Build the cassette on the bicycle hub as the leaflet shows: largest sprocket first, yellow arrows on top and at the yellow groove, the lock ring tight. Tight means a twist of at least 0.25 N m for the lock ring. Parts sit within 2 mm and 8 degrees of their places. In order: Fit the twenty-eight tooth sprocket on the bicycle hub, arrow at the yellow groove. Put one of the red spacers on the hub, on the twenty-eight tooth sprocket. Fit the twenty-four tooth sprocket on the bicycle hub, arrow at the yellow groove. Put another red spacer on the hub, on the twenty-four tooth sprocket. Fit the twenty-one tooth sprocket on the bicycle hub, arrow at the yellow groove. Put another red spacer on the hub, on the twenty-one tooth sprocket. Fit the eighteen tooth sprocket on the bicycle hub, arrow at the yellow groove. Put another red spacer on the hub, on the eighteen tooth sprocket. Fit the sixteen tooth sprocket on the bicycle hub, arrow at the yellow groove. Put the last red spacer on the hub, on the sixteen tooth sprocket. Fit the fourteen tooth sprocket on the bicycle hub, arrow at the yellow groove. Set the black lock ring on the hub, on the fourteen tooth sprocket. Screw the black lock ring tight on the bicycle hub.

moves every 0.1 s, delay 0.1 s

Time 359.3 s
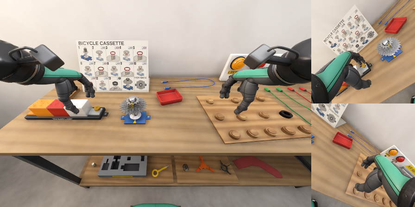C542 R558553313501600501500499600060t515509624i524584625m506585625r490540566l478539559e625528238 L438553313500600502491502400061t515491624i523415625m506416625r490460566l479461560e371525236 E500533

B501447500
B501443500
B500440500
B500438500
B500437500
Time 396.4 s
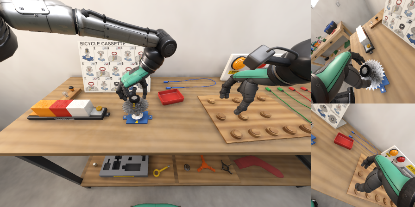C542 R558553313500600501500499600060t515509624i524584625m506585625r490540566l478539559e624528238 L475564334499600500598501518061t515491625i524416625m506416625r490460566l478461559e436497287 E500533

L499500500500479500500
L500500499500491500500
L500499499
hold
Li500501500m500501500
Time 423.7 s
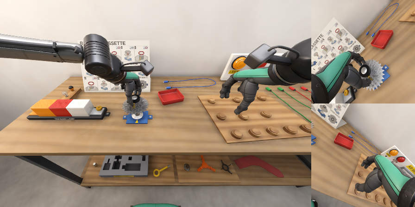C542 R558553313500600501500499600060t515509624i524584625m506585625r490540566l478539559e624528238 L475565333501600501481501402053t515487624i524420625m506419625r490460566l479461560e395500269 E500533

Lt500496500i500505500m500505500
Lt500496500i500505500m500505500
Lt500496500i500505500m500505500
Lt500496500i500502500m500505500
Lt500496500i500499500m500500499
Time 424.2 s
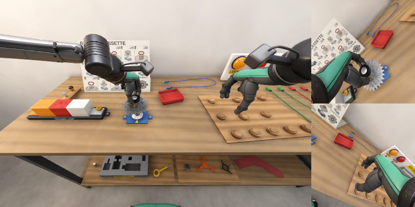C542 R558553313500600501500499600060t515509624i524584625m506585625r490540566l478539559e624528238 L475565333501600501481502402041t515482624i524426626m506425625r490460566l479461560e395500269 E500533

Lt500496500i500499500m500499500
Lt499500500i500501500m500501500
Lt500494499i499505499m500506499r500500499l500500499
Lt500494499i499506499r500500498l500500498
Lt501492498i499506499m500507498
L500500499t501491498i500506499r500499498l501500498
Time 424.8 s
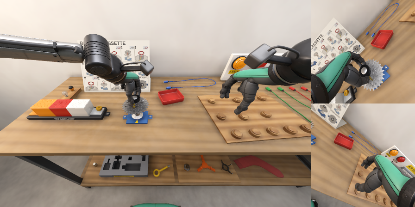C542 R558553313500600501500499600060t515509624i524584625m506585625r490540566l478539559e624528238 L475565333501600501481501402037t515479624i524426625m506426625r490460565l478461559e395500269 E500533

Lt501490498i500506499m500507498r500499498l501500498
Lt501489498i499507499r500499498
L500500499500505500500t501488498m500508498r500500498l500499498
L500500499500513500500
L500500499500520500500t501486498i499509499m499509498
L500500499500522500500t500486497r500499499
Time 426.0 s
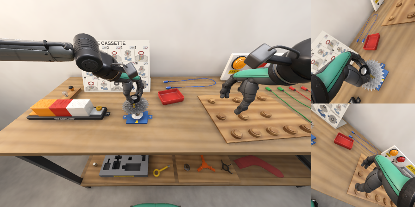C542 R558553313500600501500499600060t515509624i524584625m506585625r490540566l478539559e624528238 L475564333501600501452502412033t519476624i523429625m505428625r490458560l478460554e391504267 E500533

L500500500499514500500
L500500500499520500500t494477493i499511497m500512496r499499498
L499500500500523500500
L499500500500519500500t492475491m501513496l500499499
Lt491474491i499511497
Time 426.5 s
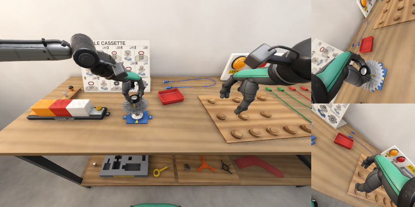C542 R558553313500600501500499600060t515509624i524584625m506585625r490540566l478539559e624528238 L475564333501600501434501425032t520476624i523430625m505428625r490458558l478460553e389508267 E500533

Lt490473490i499512497m501514495r500500499
L500500500
L500500500500502500500t490471489i499513497m501515495l501500499
hold
Lt489469488i499514496m501516494r500499499
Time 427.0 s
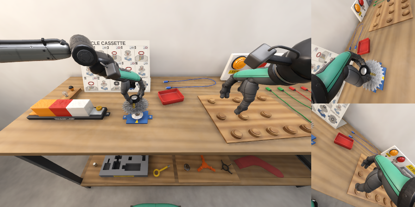C542 R558553313500600501500499600060t515509624i524584625m506585625r490540566l478539559e624528238 L475564333501600501428501431032t520476624i524430625m505428625r490458557l478459552e388509267 E500533

hold
L500500500499506500500
L500500500499514500500
L500500500500521500500t489469488i499513497m501516495r500500499e501508505
L500500500500524500500
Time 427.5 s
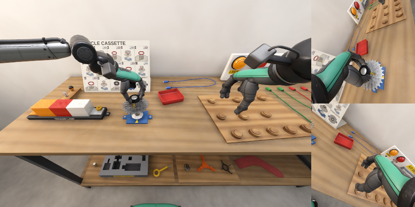C542 R558553313500600501500499600060t515509624i524584625m506585625r490540566l478539559e624528238 L475565333501600500421501439032t519476624i524431625m505428625r490457557l478459551e388510268 E500533

L500500500500520500500
Lt488469487l500499499
hold
hold
L500500501499511500500
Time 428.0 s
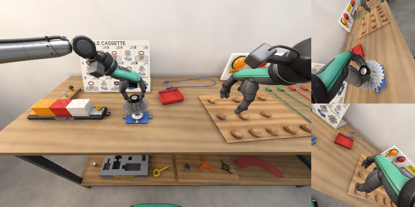C542 R558553313500600501500499600060t515509624i524584625m506585625r490540566l478539559e624528238 L475564333501600501410502456032t519476624i525431625m506428625r490457556l478458551e388513269 E500533

L500500501499519500500
L501499501500524500500
L501499501500523500500
L501499502500516500500
L501499502500508500500
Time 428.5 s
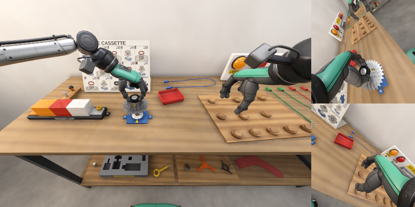C542 R558553313500600501500499600060t515509624i524584625m506585625r490540566l478539559e624528238 L475565333502600500401502483032t520476624i525431625m506428625r490457556l478458551e390517273 E500533

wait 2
Lt493475492i499508498m500512496
Lt495492498i500503499m501504499
Lt500501500i500499500m500499500
Lt499501500i500499500
Lt498501500i500498500m500498500
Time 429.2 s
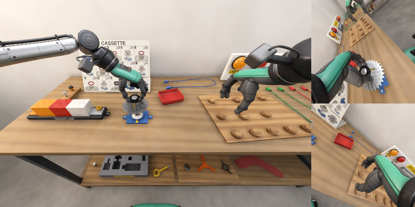C542 R558553313500600501500499600060t515509624i524584625m506585625r490540566l478539559e624528238 L475565333502600500401502487035t523478624i525430625m505428625r490457556l478458551e391518274 E500533

Lt497501500i500497500m500497500
Lt496505500i500494500m500494500r500501501l500501501
L500500500t494512500i499489500m500489500r500501502l501503503
Lt493514499i499489500m501490500r500502506l500501504
Lt495509500m501494500r500501504l501502504
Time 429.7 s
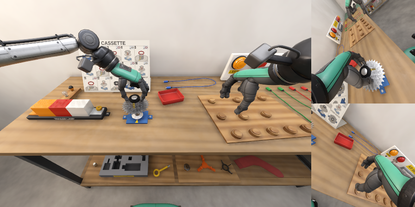C542 R558553313500600501500499600060t515509624i524584625m506585625r490540566l478539559e624528238 L475564333502600500401502487052t518487624i524421625m505419625r490458557l478460552e391518274 E500533

Lt498502500r500502504l501501505
Lr500502503l501501504
Lr500501503l500500504
Lt500499500l500500502
Lt500499500r500500502
Lr500500502
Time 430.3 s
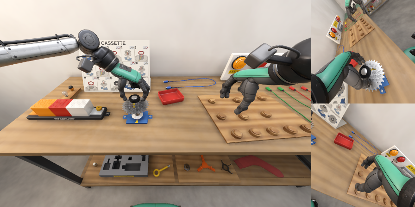C542 R558553313500600501500499600060t515509624i524584625m506585625r490540566l478539559e624528238 L475564333502600500401502488061t515492624i524416625m506415625r490461564l479461559e391518274 E500533

hold
Lr500499501
hold
L500498500
L500492500e501494500
L499483499e501492498
L495474497e499489495
L487470494
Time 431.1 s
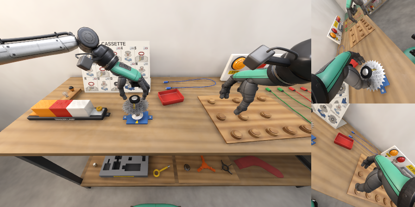C542 R558553313500600501500499600060t515509624i524584625m506585625r490540566l478539559e624528238 L475562334502600500401502488061t515491624i524416625m506415625r490460566l479461559e392517274 E500533

L473469490
L460474484
L451480479
L449483478e475505465
L453486479
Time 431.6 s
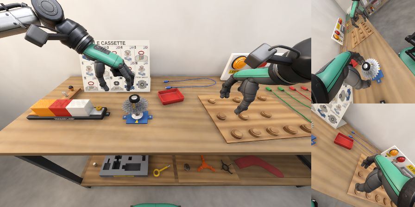C542 R558553313500600501500499600060t515509624i524584625m506585625r490540566l478539559e624528238 L460548327502600500401502488061t515491624i524416625m506415625r490460566l479461559e383515263 E500533

L460488482
L468491487
L476494490499500501500
L487496495
L496498498
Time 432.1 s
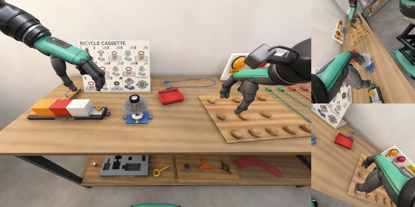C542 R558553313500600501500499600060t515509624i524584625m506585625r490540566l478539559e624528238 L441542319502600500401502487061t515491624i524416625m506415625r490460566l479461559e375519251 E500533

hold
hold
hold
hold
hold
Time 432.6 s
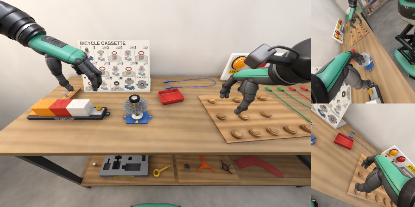C542 R558553313500600501500499600060t515509624i524584625m506585625r490540566l478539559e624528238 L440542318502600500401501487061t515491624i524416625m506415625r490460566l479461559e375519250 E500533

hold
hold
hold
hold
hold
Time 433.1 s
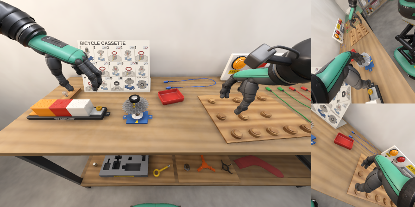C542 R558553313500600501500499600060t515509624i524584625m506585625r490540566l478539559e624528238 L440542318502600500401501487061t515491624i524416625m506415625r490460566l479461559e375519250 E500533

done
